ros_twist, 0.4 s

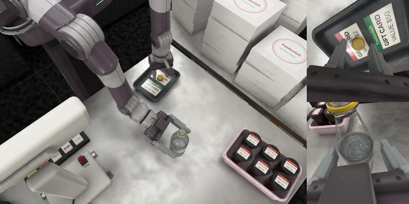R 671 -82 94, 91 16 -38, 18 -98 0, 94. L 402 126 36, 0 0 -100, -58 -82 0, 47. Camera 759 -304 811, -33 35 -88, 74 67 -1

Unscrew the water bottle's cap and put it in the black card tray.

right_twist: {linear: {x: -0.129, y: -0.020, z: 0.053}, angular: {x: 0.00, y: 0.00, z: 0.00}}
right_gripper: {position: 0.094}
left_twist: {linear: {x: -0.001, y: 0.000, z: 0.126}, angular: {x: 0.00, y: 0.00, z: 0.00}}
left_gripper: {position: 0.047}
